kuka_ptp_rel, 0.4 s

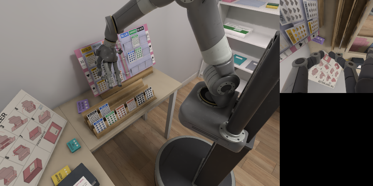R joints -37 22 -33 106 28 56 157, 621 183 1021, 21 34 -92, -97 22 -14, 12, tips 0 -18 175, 30 125 157, 0 17 178, -30 124 157. Torso joints 730. Base. Camera 8 639 1558, 44 -58 -68, -81 -59 -3

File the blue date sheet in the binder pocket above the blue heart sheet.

PTP_REL {A1 -2.26, A2 5.45, A3 3.90, A4 2.66, A5 6.85, A6 -3.71, A7 1.81}
GRIP(12.2)
